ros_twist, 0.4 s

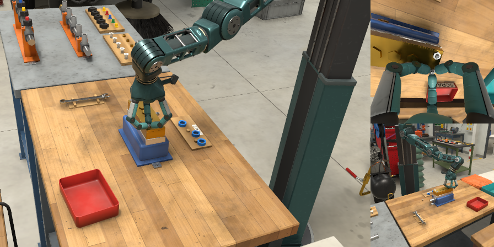R 516 315 118, -8 11 -99, -5 99 11, 12, tips 0 -14 136, 13 7 136, -13 7 136. Base. Camera 582 1321 807, -14 -82 -55, -99 10 9

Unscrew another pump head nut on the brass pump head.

twist: {linear: {x: 0.000, y: -0.001, z: -0.001}, angular: {x: 0.00, y: -0.01, z: 0.78}}
gripper: {position: 0.000}
thumb: {thumb_x: 0.000, thumb_y: 0.004, thumb_z: -0.004}
index: {index_x: -0.006, index_y: -0.002, index_z: -0.005}
middle: {middle_x: 0.006, middle_y: -0.003, middle_z: -0.006}
cmd_vel: {linear: {x: 0.000, y: 0.000}, angular: {z: 0.000}}
